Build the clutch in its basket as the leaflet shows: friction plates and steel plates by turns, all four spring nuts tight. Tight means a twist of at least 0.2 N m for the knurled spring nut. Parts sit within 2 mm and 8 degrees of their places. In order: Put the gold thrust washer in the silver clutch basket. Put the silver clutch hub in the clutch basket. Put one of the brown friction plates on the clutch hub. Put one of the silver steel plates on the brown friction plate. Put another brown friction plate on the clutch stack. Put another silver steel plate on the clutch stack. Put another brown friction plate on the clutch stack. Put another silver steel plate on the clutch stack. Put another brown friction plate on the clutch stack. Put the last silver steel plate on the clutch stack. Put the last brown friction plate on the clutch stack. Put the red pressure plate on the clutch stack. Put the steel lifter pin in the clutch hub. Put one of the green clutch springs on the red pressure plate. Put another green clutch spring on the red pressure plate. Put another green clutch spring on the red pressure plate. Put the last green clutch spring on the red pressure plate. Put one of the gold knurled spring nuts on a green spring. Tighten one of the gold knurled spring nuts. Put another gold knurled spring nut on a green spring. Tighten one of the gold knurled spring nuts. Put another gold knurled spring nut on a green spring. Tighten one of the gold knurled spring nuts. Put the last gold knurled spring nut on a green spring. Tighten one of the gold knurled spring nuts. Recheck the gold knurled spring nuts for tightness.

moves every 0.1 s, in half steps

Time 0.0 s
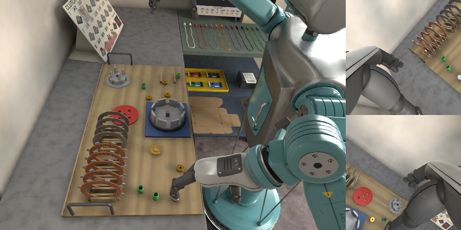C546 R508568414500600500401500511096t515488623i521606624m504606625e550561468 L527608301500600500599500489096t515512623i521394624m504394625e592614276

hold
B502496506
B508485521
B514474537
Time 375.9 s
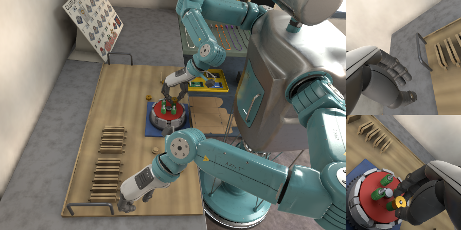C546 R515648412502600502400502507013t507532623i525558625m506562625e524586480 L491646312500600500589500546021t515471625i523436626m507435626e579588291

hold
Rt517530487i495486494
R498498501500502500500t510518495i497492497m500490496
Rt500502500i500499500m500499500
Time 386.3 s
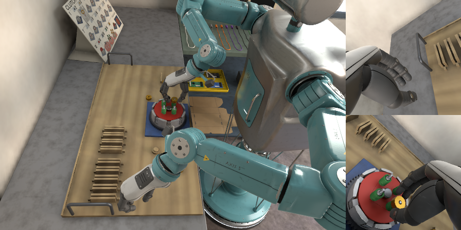C546 R514648412502600503400502508027t514526625i524568625m506570625e524586480 L491646312500600500589500546021t515471625i523436626m507435626e579587291

Rt501500500m500498500
hold
R500500500500498500500 L501500502t500501500i500498500m500498500
R500494500500494500500m500499500 L508500509500496500500t500507500i500493500m500493500
R500486503500488500500 L516500520500488500500t500508500i500492500m500492500
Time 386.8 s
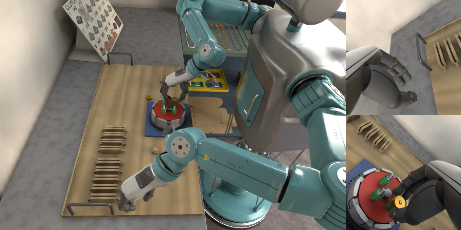C546 R514648412502600503400502507026t515526625i524568625m506568625e524586480 L492646312500600500589500546022t515472625i523435626m507434626e579587291

R494478512500482500500 L530500540500478500500
R490476526500478500500 L541500557500470500500
R479482553500482500500e509486575 L550500568500466500500
R467490578e515488596 L552502571500464500500
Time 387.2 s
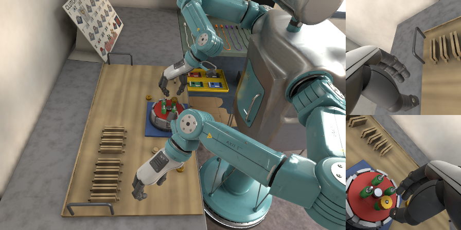C546 R512643418501600503400501493026t515526625i524568625m506567625e525583491 L500646324500600500577500563037t515479625i523427626m507427626e575586293

R461496595497498500500 L553510573502462499500
R457498603 L555522574502462499500e439482536
R456500608500502500500 L555538574500462497500e426484549
R456500608500504500500 L552548571500462497500
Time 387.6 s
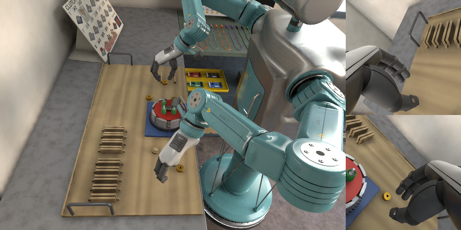C546 R504642437501600501400501492026t515526625i524568625m506567625e532584514 L510649338499600500560500580037t515479625i523427626m507427626e563582300

R457500606 L549556564500466497500
R456500608498502501500 L541554554500472500500
R456500608e560510575 L529544539500480500500
R457502606500504500500 L515532522502488499500
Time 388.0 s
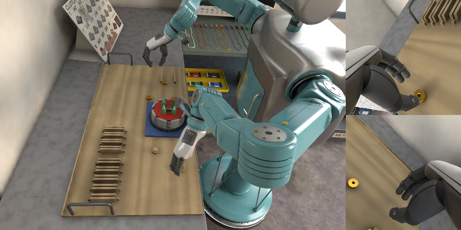C546 R493643463501600501400501493026t515526625i524568625m506567625e544587533 L520661351499600500538500592037t515479625i523427626m507427626e549586311

R459504599 L505518509
R463512591498502501500 L501506502
R471516569
R482514545
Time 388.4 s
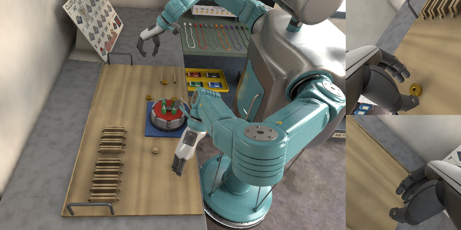C546 R486645482500600500400500495026t515526625i524568625m506567625e554591542 L521663352500600501536500593037t515479625i523427626m507427626e548588312

R492510519
R497504505
hold
hold
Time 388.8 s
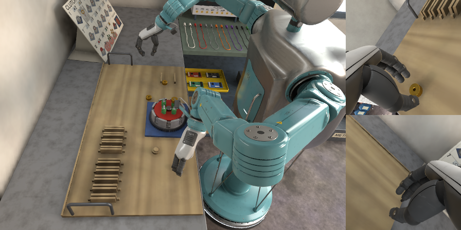C546 R484646484500600500400500495026t515526625i524568625m506567625e555591543 L521663352500600501537499593037t515479625i523427626m507427626e548588312

L500512500498500501500
L500524500
L500528500
L500524500
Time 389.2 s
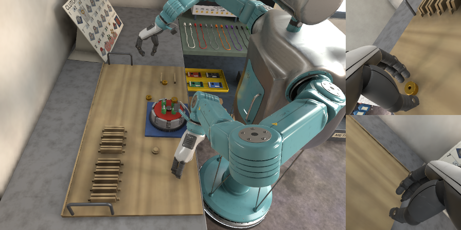C546 R484646484500600500400500495026t515526625i524568625m506567625e555591543 L521668352500600500536500593037t515479625i523427626m507427626e547590312

L500514500
hold
hold
Lt500495500i500504500m499504500
Lt500493500i500506500m499506500
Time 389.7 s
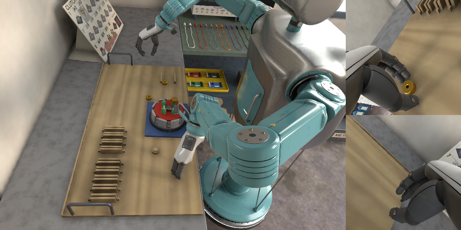C546 R484646484500600500400500495026t515526625i524568625m506567625e555591543 L521669352500600500537500593033t515477625i523429626m506429626e546591313

Lt500493500i500506500m500506500
Lt500494500i500507500m500506500
Lt500494500i500507500m500506500
Lt500495500i500507500m500506500
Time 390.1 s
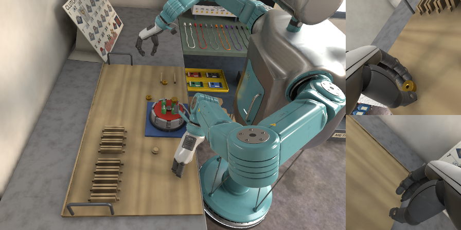C546 R484646484500600500400500495026t515526625i524568625m506567625e555591543 L521669352499600500537500593020t515471625i524436626m506436626e547591313

Lt500500499i500502499m500506499
Lt500494498i500504498m500502498
Lt501489497i499505498m500502498
Lt501487497
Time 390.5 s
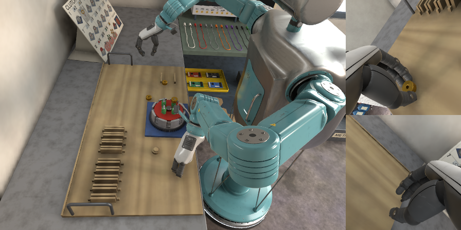C546 R484646484500600500400500495026t515526625i524568625m506567625e555591543 L521669352500600500537500593018t515471625i524438626m506437625e547591313

Lt501490498
Lm500503499
Lm500504499
hold
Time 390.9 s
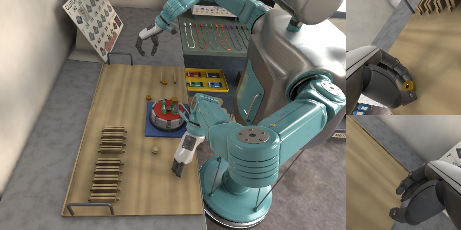C546 R484646484500600500400500495026t515526625i524568625m506567625e555591543 L521669352500600500537500593018t515470625i524437626m507437625e546591313

hold
L501490502t501490497i499506498
L499480506e498482507
L498462517500502500500
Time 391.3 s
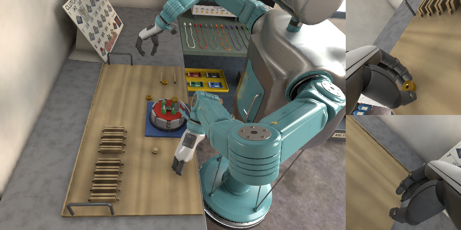C546 R484646484500600500400500495026t515526625i524568625m506567625e555591543 L521666353500600500537500593018t515470624i524437626m507437625e546590313

L495446532499504498500
L495434551499506498500t501489497
L492428563500508500500m500505498e477444552
Re499494498 L491426569500510500500i499507498e481428559
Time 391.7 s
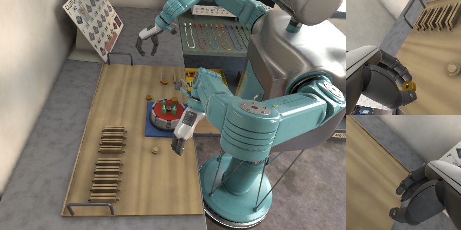C546 R484646484500600500400500495026t515526625i524568625m506567625e555592543 L519651364499600500541501591018t515470624i524437626m507437625e543581320

L491428572500510500500t501488497e488420568
L490442580500510500500e487430577
L491460587502510499500e488444587
L488478594502512499500e485464589
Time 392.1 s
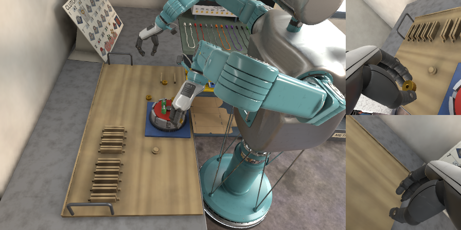C546 R484646484500600500400500495026t515526625i524568625m506567625e555591543 L517640382500600500548500588017t515470624i524437626m507437625e540566337

L488490597500514500500e479490586
L489502591500512500500e480504583
L490512580500510500500
L493514555501508502500
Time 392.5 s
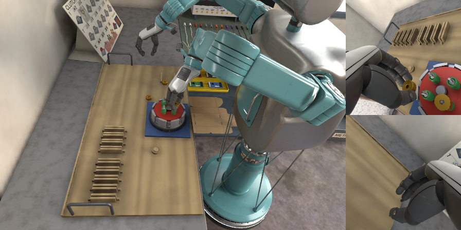C546 R484646484500600500400500495026t515526625i524568625m506567625e555591543 L515641401500600499555501583017t515470624i524437626m507437625e536566355

L495514529
L499508511502502499500
hold
L500500500
L500500500501500502500
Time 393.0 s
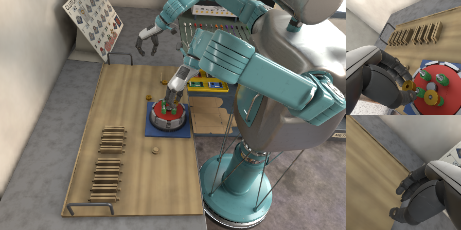C546 R484646484500600500400500495026t515526625i524568625m506567625e555591543 L515643403500600500557500582017t515470624i524437626m507437625e535567358

hold
hold
hold
L500500500498500501500
L500502500
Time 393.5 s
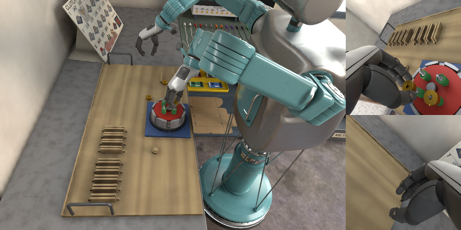C546 R484646484500600500400500495026t515526625i524568625m506567625e555591543 L515643403500600500557500582017t515470624i524437626m507437625e535567358

L500504500498500501500
L500504500
L500504500
hold
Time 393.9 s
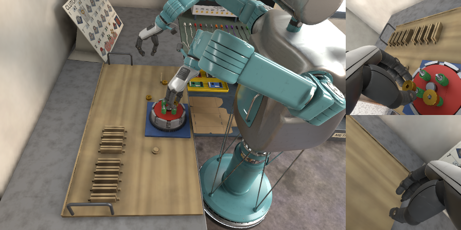C546 R484646484500600500400500495026t515526625i524568625m506567625e555591543 L515644403499600499557501582017t515470624i524437626m507437625e535568359

hold
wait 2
L500504500
L500506500
L500508500
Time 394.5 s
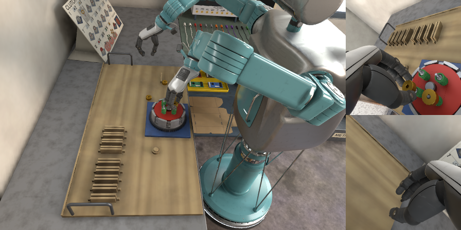C546 R484646484500600500400500495026t515526625i524568625m506567625e555591543 L515644403499600499557501582017t515470624i524437626m507437625e535568359

L500508500
L500510500
L500510500t502488497m499505498
L500508500
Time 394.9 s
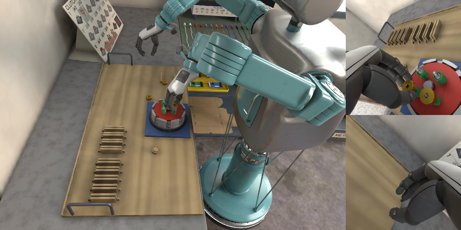C546 R484646484500600500400500495026t515526625i524568625m506567625e555591543 L515646403499600499557501582017t515470624i524437626m507437625e534569359

L500504500
hold
R500500500
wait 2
L500502500500544500500t502486496i498508498m500506498
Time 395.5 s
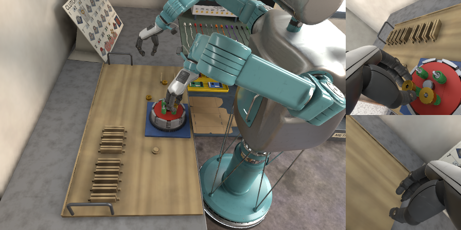C546 R485646484500600500400500495026t515526625i524568625m506567625e555591543 L515647403499600499560501580017t515470624i524438625m506437625e534569359

L500502500499588498500e513482449
L500502500499606498500
L500502500499606498500e522488416
L500502500499606498500
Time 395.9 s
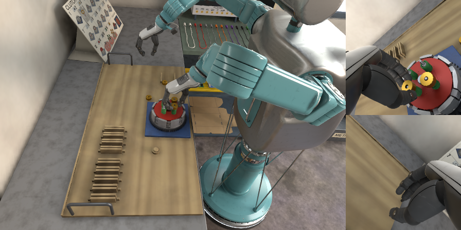C546 R485646484500600500400500495026t515526625i524568625m506567625e555591543 L515647403499600498599501517017t516470624i523438626m506438625e537566345

L500502500499606498500
L500502500499606498500e536512402
L500502500500600500500t500489497i499506498m500504498
L500502500502566499500t500496499i500502499m500501499
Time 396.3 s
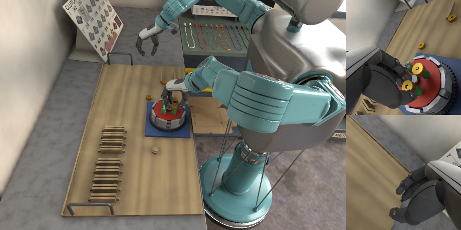C546 R485646484500600500400500495026t515526625i524568625m506567625e555591543 L515647403498600498588500452017t516470624i523438626m506438625e544568325

L500502500502526499500t500501500i500499500m500499500
L498506501t500501500i500499500m500499500
L500508500500494500500t500502500i500498500m500498500e496498508
L500506500500456500500t500502500i500497500m500497500e483498529
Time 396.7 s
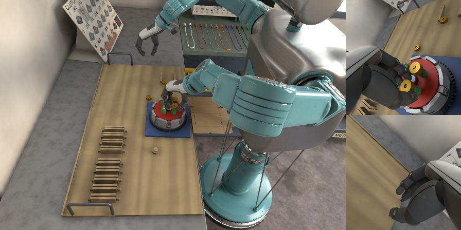C546 R485646484500600500400500495026t515526625i524568625m506567625e555591543 L515648403499600498584500447022t516472625i524435626m506436625e545569324

L500502500501416502500t500503500m500497500
L500502503501398502500t500502500i500498500e459498587
L499502498501394502500t500501500
L499504496500392500500m499499500e469498602
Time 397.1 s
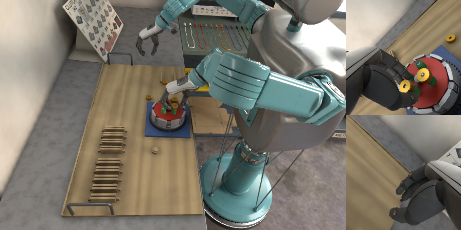C546 R485646485500600500400500495026t515526625i524568625m506567625e555591543 L515648403499600499598501517026t516474625i524433626m506433625e538568339

L499502498500392500500t499496500i500504500m500502501
L500498500500392503500t499494500i500506500m501504501
L501500502500400503500t499494500i500506500m501505500e485516571
L500500500500436500500t500500499i500502500m500506500
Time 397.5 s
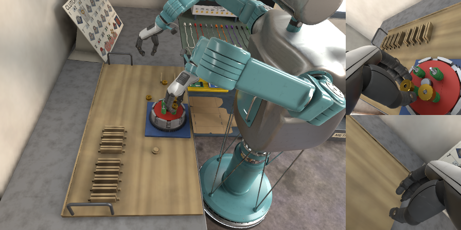C546 R485646484500600500400500495026t515526625i524568625m506567625e555591543 L514648403498600499561502579019t514471625i524437626m507436626e534571357

L500500500499482498500t501496499i500503499m500503499
L500500500499538498500t502491498i499505499m500504498
L500500500499582498500t502486497i499506498m500505497
L502500499500602500500t501489497i499505498m500504498e518482427
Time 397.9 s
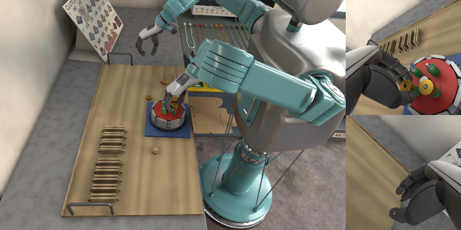C546 R485646484500600500400500495026t515526625i524568625m506567625e555591543 L514648403499600499585502553017t515470625i524438626m507437625e534570353

L500500500500606500500t501489497i499506498m499505498
L500500500499606498500t501487497e528496403
L500500500499606498500t501486496i499507498m500506497
L500500500499606498500e539506405
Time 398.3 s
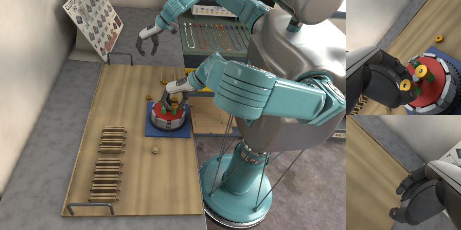C546 R485646484500600500400500495026t515526625i524568625m506567625e555591543 L514648403499600498597501478015t516469624i524438626m506438625e540569334

L500500500500598497500t500490497i499506498m500504498
L500498500502564499500t500499500i499501500m500500501
L500498500501526502500t500502500i500499500m500498501
L500500503500506500500t500502500i500498500m500498500
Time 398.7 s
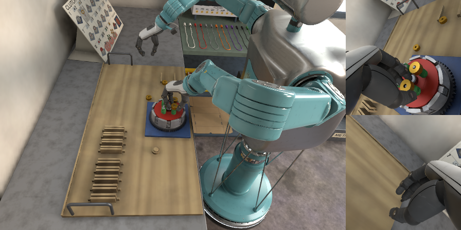C546 R485646484500600500400500495026t515526625i524568625m506567625e555591543 L514648403498600499581501442019t516471625i524437626m506436626e545570323

Lt500502500i500498500m500497500
Lt500502500i500497500m500497500
Lt500503500i500497500m500497500
hold
L500498497t500501500
L499496496500494500500
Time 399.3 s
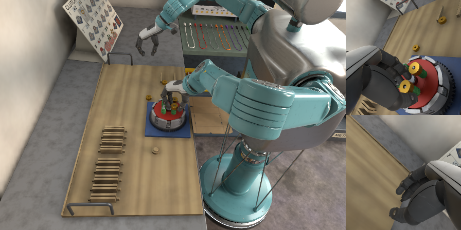C546 R485646484500600500400500495026t515526625i524568625m506567625e555591543 L515648403499600499581500442027t515474625i524433626m506432625e545570323

L500498497500458500500e487494526
L500500500500416500500t500499500m500501500
L498502501501398502500e461492588
L499502498500394503500
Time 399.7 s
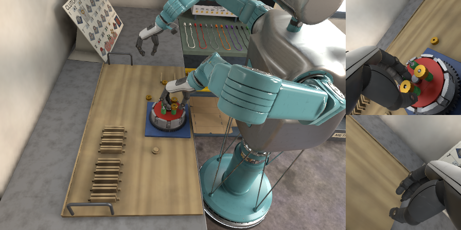C546 R485646485500600500400500495026t515526625i524568625m506567625e555591543 L515647403499600499599501488025t515474625i524433626m506434625e540568333

L499504498501392502500m500499500e467498603
L500500500501392502500t500497500i499504500m500503500
L500500500498394501500t500495500i499506500m500505500
L500500500498402501500t500494500i500506500m500505500e484518572
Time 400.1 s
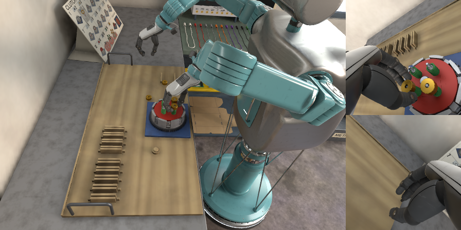C546 R485646484500600500400500495026t515526625i524568625m506567625e555591543 L514648402499600499578501562021t515472625i524436626m506436625e534570353

L501500502500436500500t500500499m500505500
L500500500500480500500t501496499i500503499m500501499
L500502500499536498500t502491498i499505498m500503498
L500500500499582498500t503485496i498507497m500505497e513480449
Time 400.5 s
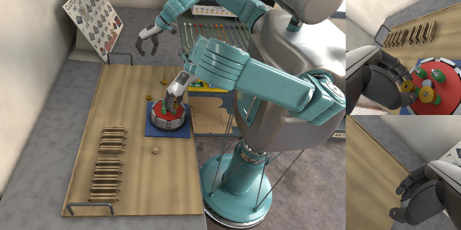C546 R484646484500600500400500495026t515526625i524568625m506567625e555590543 L514648403499600499561501579019t514472625i524438626m506438625e533571356

L502500499499602498500t502485496
L502500499500606500500m500505498
L500500500500606500500i499508498e529496402
L500498500499606498500t500487496
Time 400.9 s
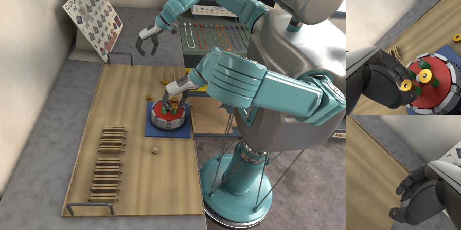C546 R485646484500600500400500495026t515526625i524568625m506567625e555591543 L514648403499600499600501507017t516470624i524438625m506438625e538569339

L500498500499606498500e540508403
L500500500499600498500t500490497i499506498m500504498
L500500500502564499500t500497499i499502499m500501499
L500498500502520499500t500501500i500499500m500499500
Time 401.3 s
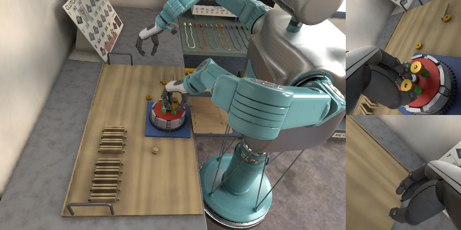C546 R485646484500600500400500495026t515526625i524568625m506567625e555591543 L514648403498600498583500444018t516470624i524437626m506438625e545570323

L500500500500462500500t500501500i500499500m500499500e486498521
L500500500500418500500t500502500i500498500m500498500e469490561
L500500500501398502500t500502500i500498500m500498500
L499502498501394502500t500502500e462494597
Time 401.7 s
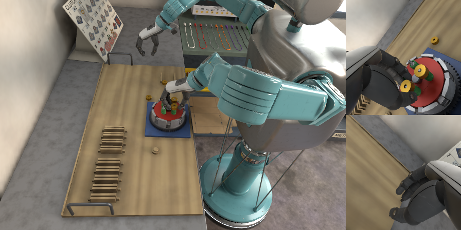C546 R485646485500600500400500495026t515526625i524568625m506567625e555591543 L514647403499600499599501488022t516472624i524435626m507435625e540569333

L499502498501392502500t500501500i500498500m500498500
L500500500500392503500t499497500i499504499m500502500e472504597
L501500502498394501500t500499500i499506499m500504500
L501500502500402500500i500506500
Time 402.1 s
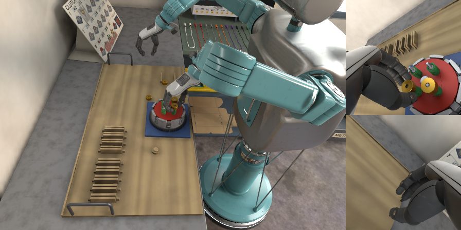C546 R485646484500600500400500495026t515526625i524568625m506567625e555590543 L514648402499600499578502562021t515473624i524437625m506436625e534570353

L501500502500436500500i500499500m500504500
L500500500500480500500t500498500i499500500m499500500
L500502500500536500500t500493499i499502499m500502499e507484484
L500502500499582498500t501489498i499505499m500503499
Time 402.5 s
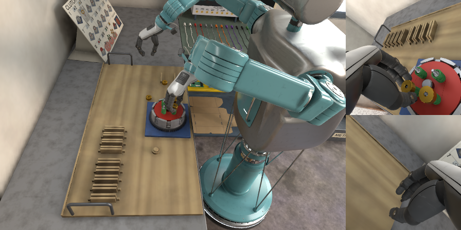C546 R485646484500600500400500495026t515526625i524568625m506567625e555591543 L514648403499600499567502574020t515472624i523437625m506438625e533571356

L500500500499602498500t500492498i500504499m500503499
L500500500499606498500t500492498i500505499
L502500499499606498500t500491497m500504498e529496405
L502500499499606498500t500489497i499506498m500505498
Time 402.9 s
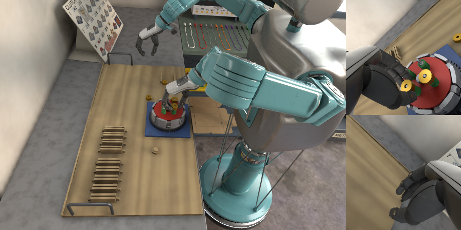C546 R485646484500600500400500495026t515526625i524568625m506567625e555591543 L514648403499600498600501507018t515471624i524438626m506438625e538569339

L500500500499608498500t500488497e541508401
L500500500502600499500t500492498i499505498m500504498
L500498500502564499500t500497500i500502500m500501500
L500498500502526499500t500501500i500499500m500499500
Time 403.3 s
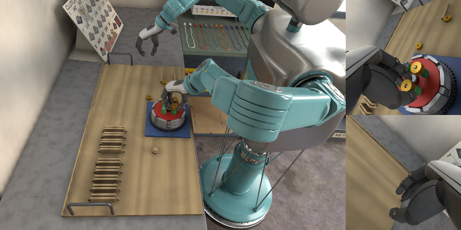C546 R485646484500600500400500495026t515526625i524568625m506567625e555591543 L514648403499600498585500447017t516470624i524437625m506438625e545571323

Lt500501500i500499500m500499500
Lt500502500i500498500m500498500
L500500500500500500500t500502500i500498500m500498500
Lm500498500
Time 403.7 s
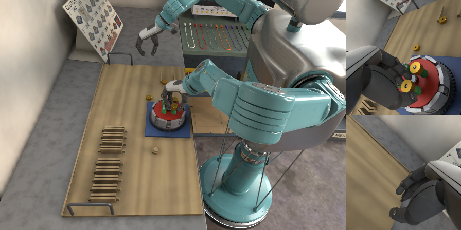C546 R485646484500600500400500495026t515526625i524568625m506567625e555591543 L514648403499600499581500442023t515473624i524435626m506435625e545571322

L500500500500494500500t500500499e499492506
L500500500500456500500i500498500m500498500e484494528
L500500500500416500500t499500500
L498500501501398502500t500501501e461490585
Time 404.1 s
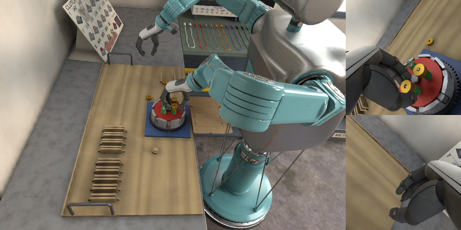C546 R485646484500600500400500495026t515526625i524568625m506567625e555591543 L515647403500600499598500479025t515473624i524433626m506434625e542570328

L499502498500394503500
L499502498500394503500
L500502500501394502500t500497500i500504500m500502500e474506598
L500502500501392502500t500494500i500506500m500505500
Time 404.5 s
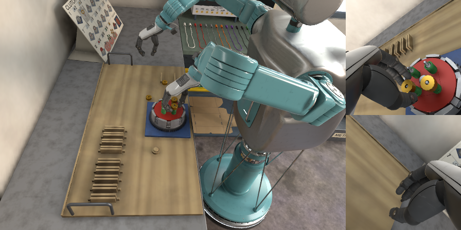C546 R485646484500600500400500495026t515526625i524568625m506567625e555591543 L514648402499600500584501554023t515473625i524434626m506434625e535570348

L501500502498400501500t500494500i499506500
L501500502498436501500t500499500i499506500m500505500
L500500500500480500500t501497499i499502499m500501500
L499500498499536498500t502492498i499504499m500502499
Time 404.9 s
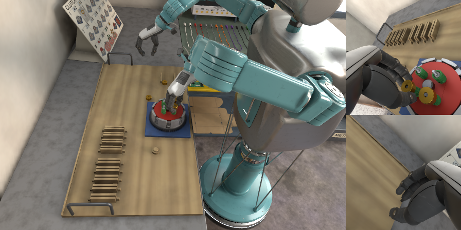C546 R485646484500600500400500495026t515526625i524568625m506567625e555591543 L514648402499600499562502579019t514472625i524437626m506438626e533573357

L500500500499582498500t503486496i499505498m500504498e513480449
L500500500499602498500t502483496i499508498m500505498
L500500500499606498500t501485496m500505498e523488410
L500500500499606498500
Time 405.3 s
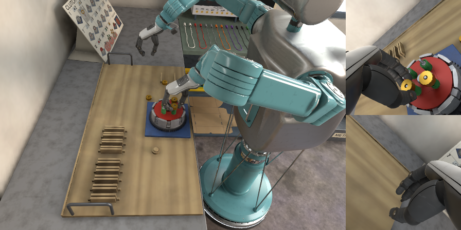C546 R485646484500600500400500495026t515526625i524568625m506567625e555591543 L514648403499600498599501516017t515470625i524437626m506438625e536570344

L500500500499606498500t500486496i499508497e535504400
L500500500500606497500
L500498500500598497500t500489497i499506498m500504498e540508416
L500500500502564499500t500497499i499502499m500501499
